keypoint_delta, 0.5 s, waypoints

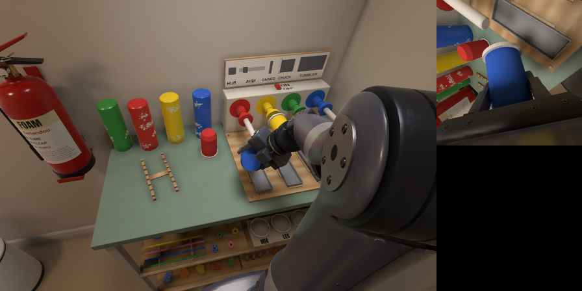R 97 485 442, -45 83 34, 70 56 -44, 63. Base. Head -12 44. Camera 637, 0 69 72, 100 0 0

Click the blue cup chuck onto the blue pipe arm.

R682509499525516505543482563 B500500500
